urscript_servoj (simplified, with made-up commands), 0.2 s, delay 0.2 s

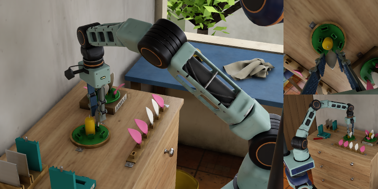R joints -36 47 -45 75 31 70 84, 608 97 84, 0 -4 -100, 100 -6 0, 33. Torso joints 399. Base. Camera -387 826 853, 63 -59 -50, -68 -73 0
servoj([-0.6327, 0.8186, -0.7787, 1.3153, 0.5378, 1.2281, 1.4705])
rq_move(193)
set_torso([0.399])
set_base([0.000, 0.000, 0.0000])

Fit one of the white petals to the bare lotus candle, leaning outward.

servoj([-0.6229, 0.8217, -0.7693, 1.3273, 0.5551, 1.2129, 1.4701])
rq_move(194)
